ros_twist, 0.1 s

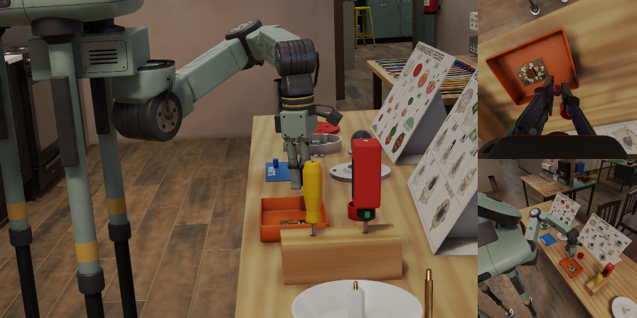R 543 -78 884, 3 0 -100, 33 94 1, 12. Base. Camera 490 -1420 1291, -5 96 -26, 100 4 -6

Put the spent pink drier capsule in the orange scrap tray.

twist: {linear: {x: -0.017, y: -0.001, z: -0.056}, angular: {x: 0.00, y: 0.00, z: 0.00}}
gripper: {position: 0.007}
cmd_vel: {linear: {x: 0.000, y: 0.000}, angular: {z: 0.00}}
